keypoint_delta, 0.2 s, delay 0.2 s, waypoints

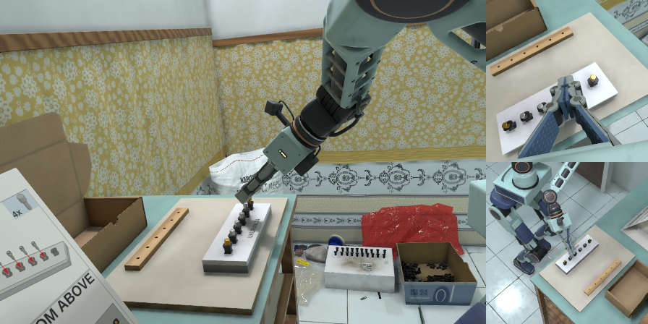R -28 303 765, -64 68 35, 48 0 88, 0. Base. Camera 396, -3 29 95, 99 11 0

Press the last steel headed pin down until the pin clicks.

R502520512500500500500500500 B500500500
